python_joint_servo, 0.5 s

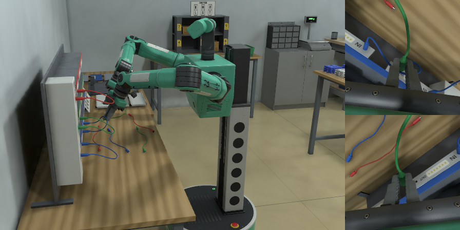R joints 111 21 -104 106 -102 72 -66, 610 -5 229, 48 6 -87, 37 89 27, 12. L joints 125 52 -122 116 -97 59 -89, 614 242 230, 49 -10 -87, -35 89 -30, 12. Torso joints 563. Base. Camera 625 1912 822, -18 -92 -33, -98 19 0
right.servo_j([1.937, 0.370, -1.812, 1.844, -1.777, 1.263, -1.155])
right.gripper.move(0.012)
left.servo_j([2.174, 0.901, -2.127, 2.019, -1.695, 1.023, -1.555])
left.gripper.move(0.012)
torso.move(0.563)
base.move(0.000, 0.000, 0.000)

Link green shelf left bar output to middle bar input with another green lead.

right.servo_j([1.875, 0.219, -1.678, 1.526, -1.646, 1.124, -1.647])
right.gripper.move(0.000)
left.servo_j([2.119, 1.009, -2.008, 1.757, -1.330, 0.989, -2.314])
left.gripper.move(0.000)
